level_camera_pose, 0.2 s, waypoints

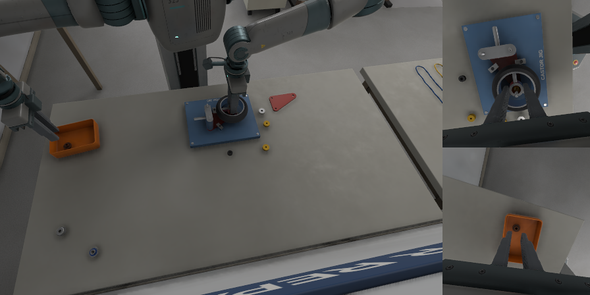R -529 634 380, 0 100 0, -32 0 95, 22. L 56 659 525, 1 100 0, -18 0 98, 34. Base. Camera 1508, 2 88 47, 100 -2 0
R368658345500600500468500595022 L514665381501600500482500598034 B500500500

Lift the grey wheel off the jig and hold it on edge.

R368659345500600500468500595022 L514656381500600500482500598000
